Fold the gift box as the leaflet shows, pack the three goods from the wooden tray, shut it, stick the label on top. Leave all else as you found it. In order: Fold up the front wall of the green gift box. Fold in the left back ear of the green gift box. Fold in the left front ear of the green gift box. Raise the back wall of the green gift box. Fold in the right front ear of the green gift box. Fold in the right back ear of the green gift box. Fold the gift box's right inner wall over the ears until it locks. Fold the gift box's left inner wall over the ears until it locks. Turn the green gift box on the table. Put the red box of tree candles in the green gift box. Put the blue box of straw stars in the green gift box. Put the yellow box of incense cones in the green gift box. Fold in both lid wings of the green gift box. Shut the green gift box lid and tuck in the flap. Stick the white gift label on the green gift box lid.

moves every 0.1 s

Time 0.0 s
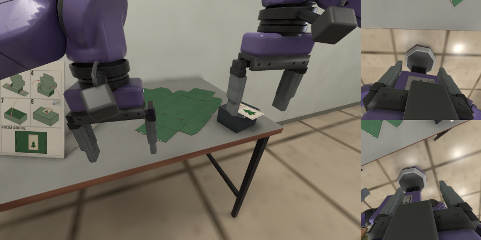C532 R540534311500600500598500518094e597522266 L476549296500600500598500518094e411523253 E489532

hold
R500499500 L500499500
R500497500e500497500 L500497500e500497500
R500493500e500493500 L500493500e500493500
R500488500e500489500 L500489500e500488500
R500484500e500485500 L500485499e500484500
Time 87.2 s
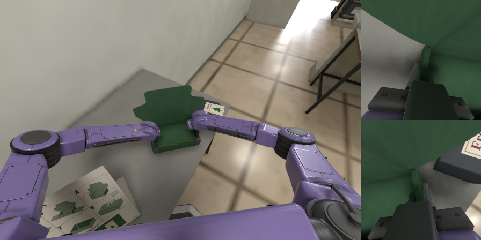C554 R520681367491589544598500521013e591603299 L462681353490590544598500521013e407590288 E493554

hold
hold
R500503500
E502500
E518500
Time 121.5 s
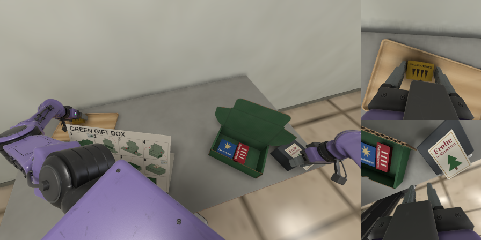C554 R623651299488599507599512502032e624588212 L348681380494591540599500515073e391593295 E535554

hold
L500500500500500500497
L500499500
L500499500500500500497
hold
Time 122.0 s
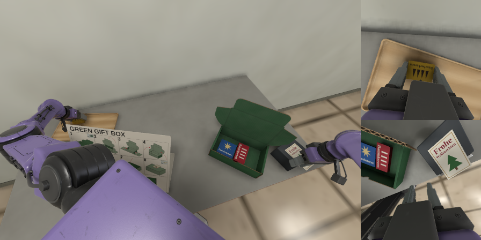C555 R623651299488599507599512502032e624588212 L348681380494591540599500515065e391593295 E535554

L500500500500500500497
hold
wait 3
L500479499
L501458499e485473483
L507443500500502500500e483467476
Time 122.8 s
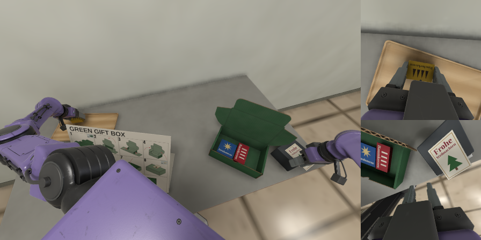C555 R623651299488599507599512502032e625588211 L348675380494591540599500516064e389589292 E535554

L516443500500504500500e486473474
L532449501500509500500e489478472
L548458502500514500500e491483475
L562466502500518500500e493486478
L571470502500520500500e495489483
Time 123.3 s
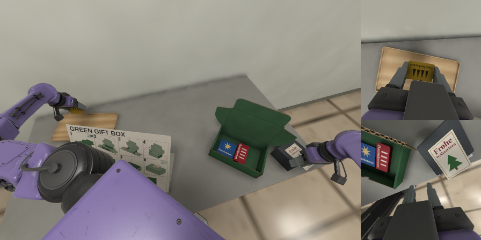C555 R623651299488599507599512502032e625588212 L363655381499591540600500502064e384579281 E535554

L575472501500521500500e497493486
L577473501500522500500
L577474501500522500500
L577475501500522499500
L577476500500522499500
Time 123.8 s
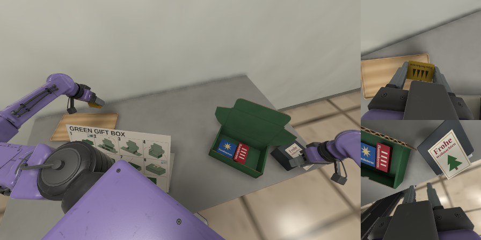C555 R623650299488599507599512502032e625588212 L395643381511591539596501471064e383576278 E535554

L578477498500522499500
L578480495500522499500
L578483493500522499500
L578486491500523500500
L578489490500523500500
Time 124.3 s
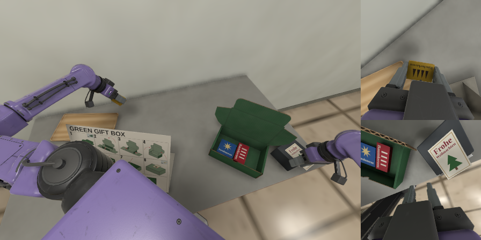C555 R623650299488599507599512502032e624588212 L428635379524591533581500441064e384574284 E535554

L578493487500523500500
L578496486500523499500
L578498484500523499500
L578498483500523499500
L578498482500523500500
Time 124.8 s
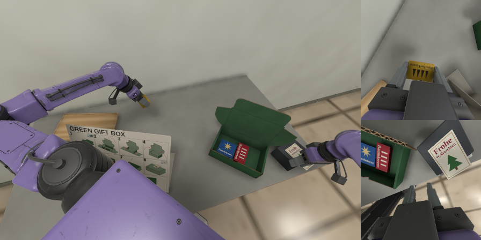C555 R623650299488599507599512502032e625588212 L462633373533591523556500417064e388573298 E535554

L578499482500523500500
L578499482500523500500
L578499482500522499500
L577499482500522499500
L576500482500522499500
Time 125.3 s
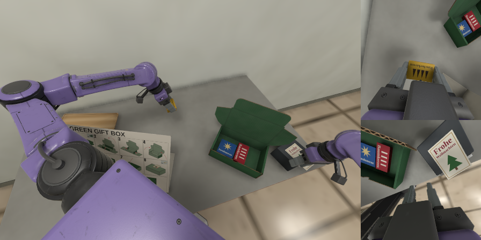C555 R623650299488599507599512502032e624588212 L495633365539591511526500403064e402571318 E535554

L575501480500522500500
L573503478500521500500
L570506476500519500500
L567508474500517499500
L564511472500516499500e556504524
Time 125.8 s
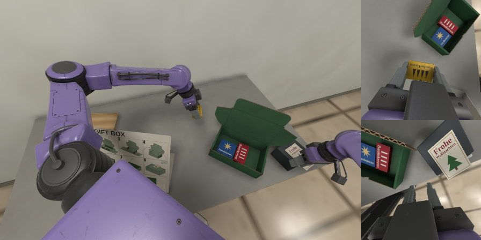C555 R623650299488599507599512502032e624588212 L526635355540592498495500400064e425568334 E535554

L562514470500514499500e556506519
L560517467500513499500e556509514
L558519466500511499500e555509510
L556520465500511500500e556511506
L555520464500510500500e557512502
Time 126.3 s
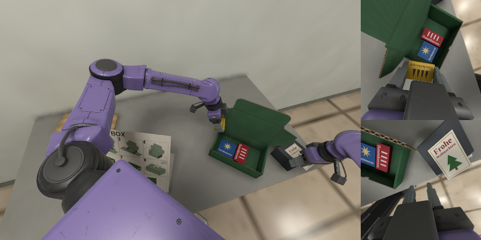C555 R623651299488599507599512502032e624588212 L552642341539591490476499403064e449572340 E535554

L555521463500510499500e556513498
L555521464501510499500e557516493
L555522464501510499500e558516489
L555521464500510499500e558518484
L554522464500510499500e558519479
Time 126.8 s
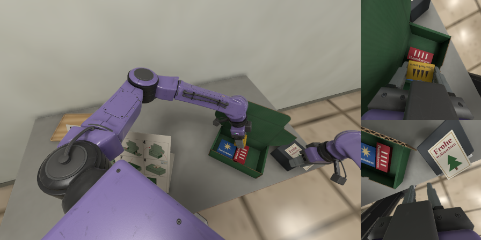C555 R623651299488599507599512502032e624588212 L576651325537591484461500408064e475578337 E535554

L553522466500509499500e555521474
L543528472501507500500e545522473
L530535480501505500500
L516543490
L507548497500501499500
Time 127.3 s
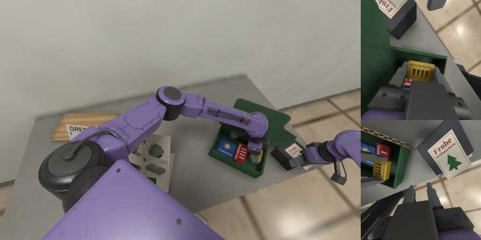C554 R623651299488599507599512502032e624588212 L593664313535592480451500413064e494588326 E535554

L501548501
L499543502e505526485
L498531503
L499519502
hold
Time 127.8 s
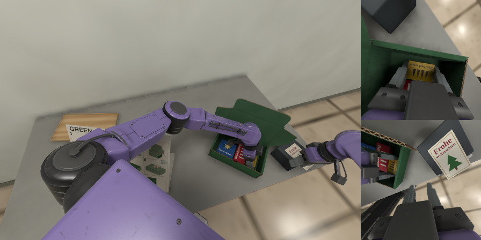C555 R623651299488599507599512502032e624588212 L593681313535591480451500413064e497597320 E535554

hold
hold
hold
L500500500500500500512
hold
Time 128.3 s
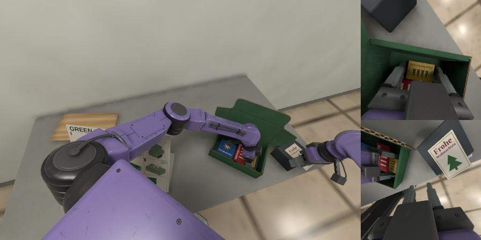C555 R623651299488599507599512502032e624588212 L593681314536591480451500413076e497597320 E535554

hold
hold
L499488500
L499465500
R498494501500496499504 L498445501500500500460e490470521
R494485504500488498500 L495435503500499501500e485464523
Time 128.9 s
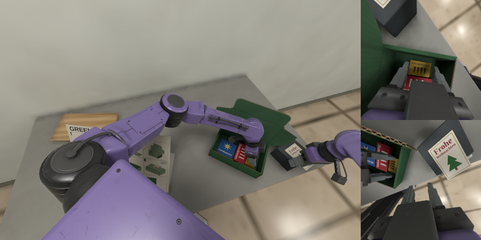C555 R623650299488599507599512504036e624588212 L593669314536591480451500413046e495592324 E535554

R490476506501481498500 L484438510501497503500e479462524
R488471508502477498500 L466446522501494506500e471463526
R488470508502477498500 L450454532502491509500e459462527
R488470508502476497500 L441459538502489511500e456464524
R488471508501476497500 L437461539502488512500e454464520
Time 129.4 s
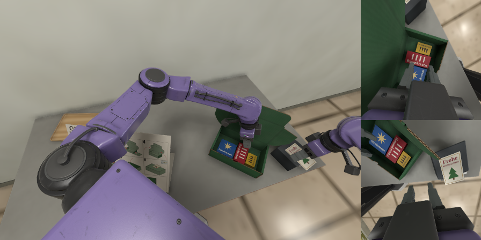C555 R618637302489599505593508537036e625585215 L576647324528595486461498408036e482576335 E535554

R490471509502476497500e499491508 L437460540502488512500e453464515
R492475511501477497500e497492514 L437460539502488512500e454466511
R496479513501478497500e496494516 L437461539502488512500e454469507
R499484516500479497500e494495520 L442463538502490511500e460473503
R503489519500480497500e492497522 L450469538502494511500e469478500
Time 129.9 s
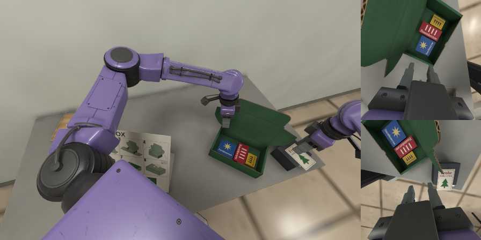C554 R616628308492600504575504566036e623581221 L551631341515599493478497403036e462562340 E535554

R508494523500480496500e490499526 L466477536503500509500e484487500
R513498526500481496500e487500529 L485487533503507507500
R516502527499481495500 L501496531503512506500
R517504528499482495500 L510502529503515505500
R514504523500485496500 L514503529504517504500
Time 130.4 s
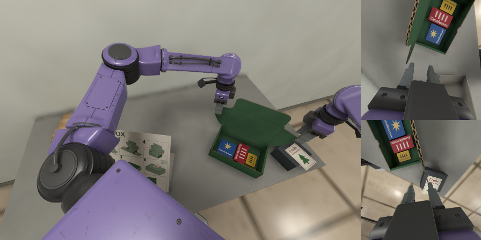C555 R622628319497600501554501584036e617581234 L547627355505600496465498406036e462559339 E535554

R508503514500491497500 L514504528504518503500
L512503523503515502500
R501500501
hold
L500500501
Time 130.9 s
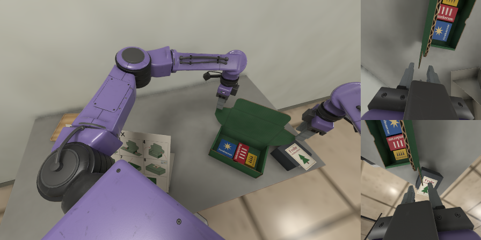C555 R623628321499600501549500587036e615580238 L550628362502600499451500413036e470562338 E535554

L499500501501500500500
hold
hold
E492500
E468500
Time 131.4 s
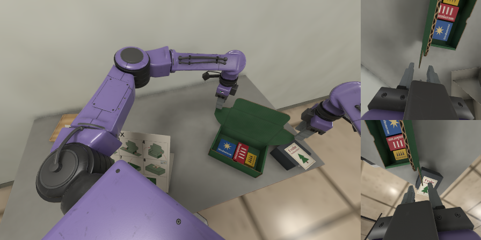C555 R622628323499600501548500588036e615580240 L548628363502600500452501412036e468561338 E534554

E435500
E405500
E388500
E390500
E410500
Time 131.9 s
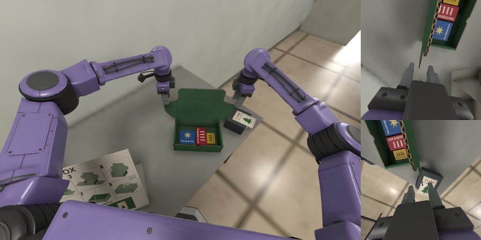C555 R562628369499600500500500600036e596580292 L478628369502600501500501400036e420561308 E505554

E444500
hold
hold
hold
hold
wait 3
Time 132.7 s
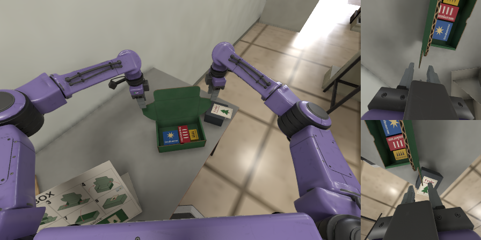C555 R541628376499600500486500599036e586580305 L459628364502600501514501401036e409561296 E497554

Le498512501
Le497520501
L500500500e497526501
Re500501500 Le498526500
Re500500500 Le499523500
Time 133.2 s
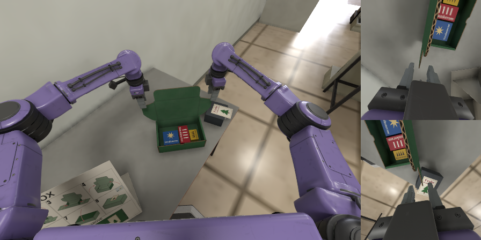C555 R541628376499600500486500599036e586580305 L459628364502600501514500401036e408569296 E497554

hold
hold
hold
hold
R498516501 L499516500500499500500
R496530501500499501500e495516499 L498530499e500516499
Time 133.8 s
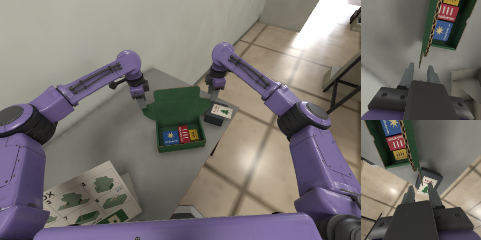C554 R541629376499600500486499599036e586581305 L459629364502600501515501401036e408573296 E497554

R496533501e495518498 L498533499
R498523501 L499524500
R499511501
R500504499500500500464 L500504499500500500464
hold
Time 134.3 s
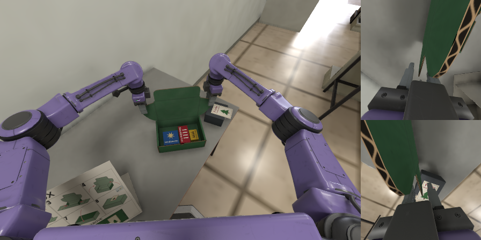C555 R540639376498600500485500599018e584586304 L458639364502600501515500401027e408578295 E497554

hold
hold
R500500500500501500500 L500501499500498500500
R500500496500509500500 L501501495500490500500
R500500491500520500500 L503501491500480500500
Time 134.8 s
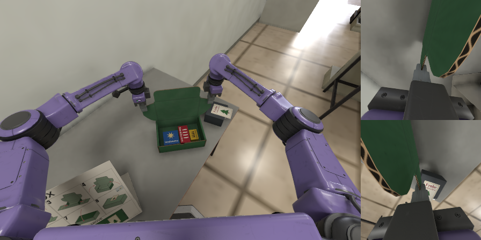C554 R540639376498600500490500600002e585586304 L458639363502600501521501402002e408578295 E497554

R499500486500531500500e515500495 L505501487500469500500
R498500482500538500500e517499494 L508501484500462500500
R495500481500543500500e516498494 L511501483500457500500e494493497
R492500480500546500500e513496495 L514501483500454500500e496492500
R489500480500547500500e511494497 L516501484500453499500e501492499
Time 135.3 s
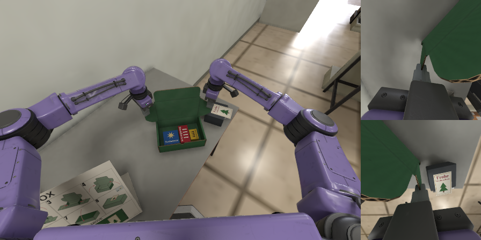C554 R539639368498600502548499588002e592585302 L462639356501600503572501430002e405574294 E497554

R487501480501547501500e510494497 L518501485501453499500e502490502
R486501481502545501500e509494497 L520502486503454499500e503490501
R485502482503544502500e508495497 L521503487504455499500e505490503
R484503483505543503500e507497497 L521504489506457498500e506491503
R483504484506541504500e506499497 L521505490508459498500e505492504
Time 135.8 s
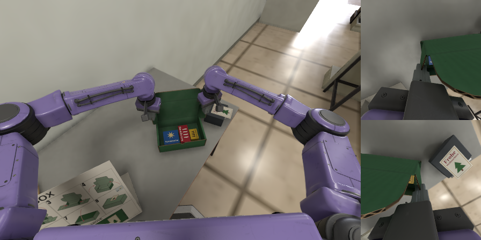C555 R533640360498600509592498539002e596583300 L470640351499600509600502491002e406570295 E497554

R485506485509536505500e509501495 L519506491511464497500e504494502
R488508485512529506500e513504492 L516509490514471498500e502495501
R494514482519519507500e523510484 L511515485521482500500e495498499
R500520479526509506500e531514476 L507520480527491502500e494503498
R503525477530503506500e533519470 L505526477531497504500e496510498
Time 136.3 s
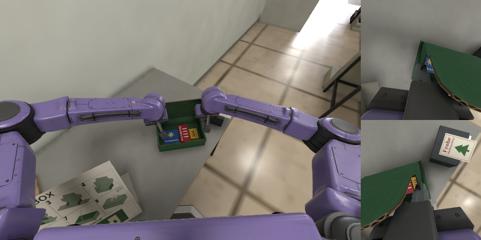C555 R529645353495593537600503507002e604586294 L476645345494593537597498523002e406568294 E497554

R504527478532500505500e528523469 L504528478532499505500e502517501
R503527482530500505500 L503528482531500504500
R502524486526500504514 L502526486527500503500
R501515491517500503500 L502517491518500502500
R500504492
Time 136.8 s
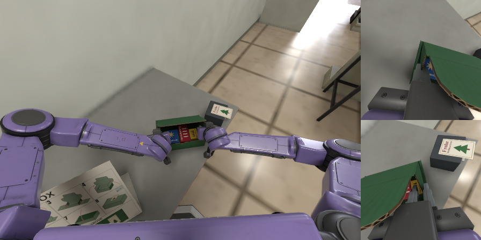C555 R530655346490572569599506509016e613595283 L477655338489571569597494522002e408577296 E497554

R502487484
R508475475 L500501500
R526475479
R544483491499497500508
R548488503495488499500
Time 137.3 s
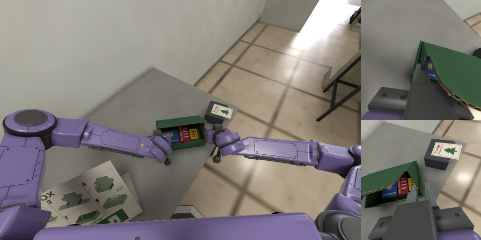C554 R540648340488571569599506511024e621590276 L477656338489571570598494521002e409578296 E497554

R540487509490478499500
R529483510486470500500
R521481510484466501500e513478479
R515480509482467505500
R509482507480472508500
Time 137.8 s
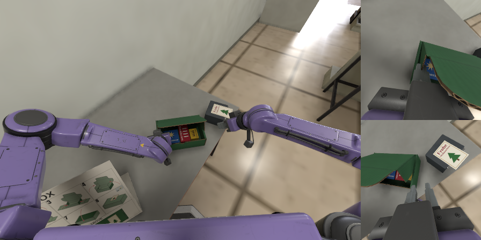C554 R551641343463584540586514550024e630577264 L477655338489571570598494521002e409577296 E497554

R503485504477479512500
R497488500474487514500
R492492497470495517500
R488495495467501519500
R486496494465505520500
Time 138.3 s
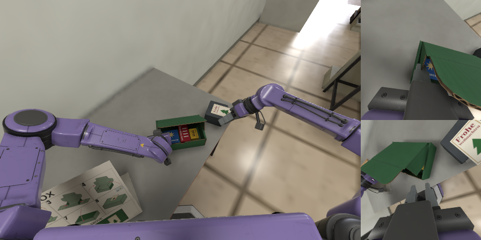C555 R550637343440580500571554546024e627577272 L477655338489571569598494521002e409577296 E497554

R485496494465507519500
R485495495465508519500e484513521
R485494496465508519500e483516520
R486494496464508519500e483519517
R486493497464508519500
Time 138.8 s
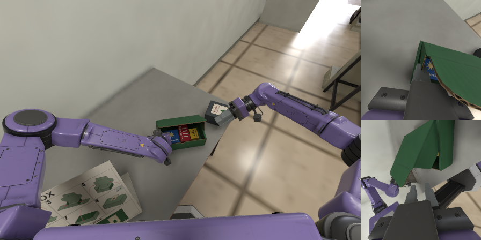C555 R543635341419552473554584500024e620582281 L477655338489571570597494522002e409577296 E497554

R487493498465508519500
R487493499465508519500
R487493500465508519500
R488493501465508520500
R488492502465508520500
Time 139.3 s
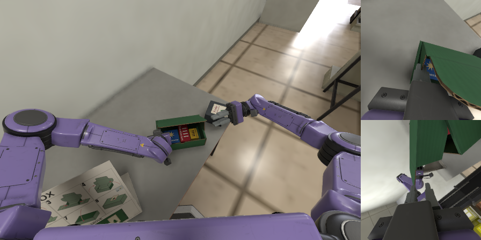C555 R538632341406509467526583450024e612590286 L477655338489571569597494522002e409577296 E497554

R490493502467508518500
R493495502476506513500
hold
hold
hold
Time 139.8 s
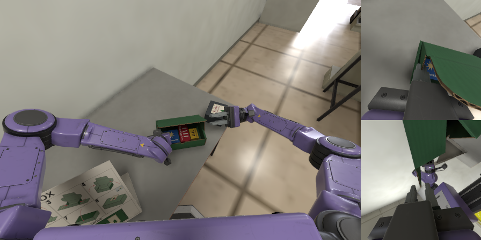C554 R536630342404487473511569429024e610596286 L477655338489571569597494522002e409577296 E497554

hold
R481498496501498500500e496504501
R465497493502497500500
R466497493
R481498496502499500476
hold
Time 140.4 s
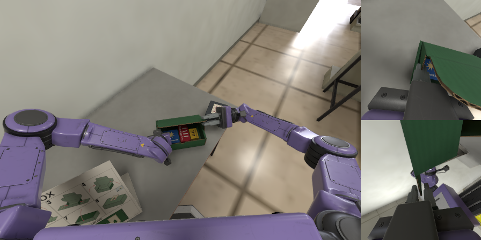C555 R527629340405488471513570430003e608597287 L477655338489571570598495521002e409577296 E497554

hold
hold
hold
R499500499
L500500500500500500514
L500499499
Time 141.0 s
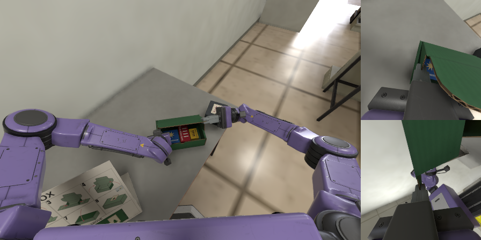C555 R526629340405488471512571431001e608597287 L477655338489571570597494522004e409577296 E497554

L500496496
L502485485
L501474474
L482475472500500499500
R500501499501500499500 L461482478499502498500e455487472
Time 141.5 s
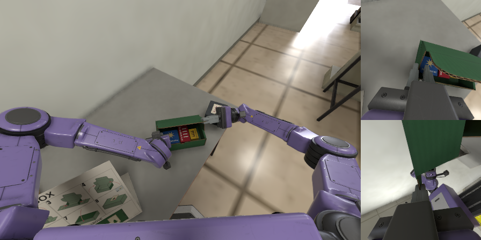C555 R526629339405487471512571431001e607597287 L476649331489571570598494521016e406574295 E497554

R500505496509500501500 L451489493493507494500
R500509493518500503500 L456489505487514489540
R501517488531500505500 L467486515482520484540
R503523486542500507500 L477484521480524482540
R504529486550500508500 L491484527482525481538
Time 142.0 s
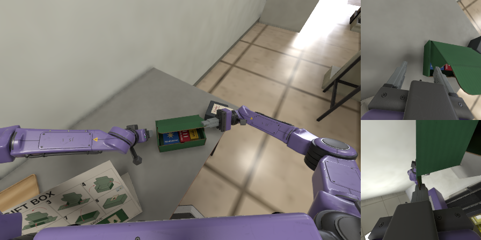C554 R527634336406492467507589455001e608599286 L459644333514583554598481504077e381565273 E497554

R503531489554500509500e500512492 L505486534486525483500
R502532492555500509500 L522492543491523486500
R501532496555500510500 L535498549495523489500e528504538
R501532500556500510500 L544503550496523490500e535518544
R500530504557500510500 L547505550497523491500e540529544
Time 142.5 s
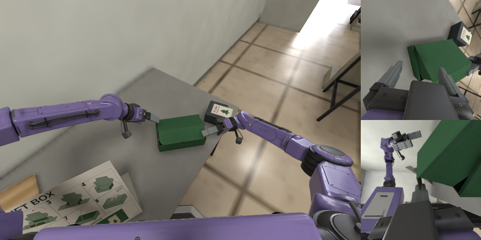C555 R527647332406506466494594533001e608604283 L467641351546584531589461475094e387564279 E497554

R499525508554500510500e498509495 L549505549498522491500e547536543
R498519511550500509500e495511495 L549507546498521492500e554539540
R498513513544500508500 L551514538498517493500
R498509513538500507500 L552522529499513495500
R498505509525501505500 L553531520
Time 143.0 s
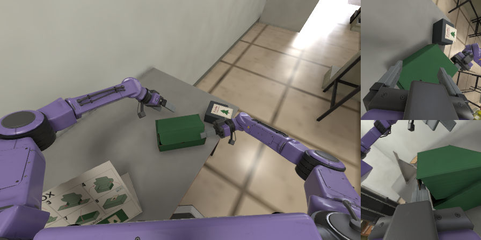C555 R527656337405516474484548586001e605609281 L488646370561578513574450454094e410579296 E497554

R499501504511501502500 L551533513
R501497495490501498500 L537526506500501500500
R502493489472500495500
R503489485459500493500
R502486485454499492500e504492503
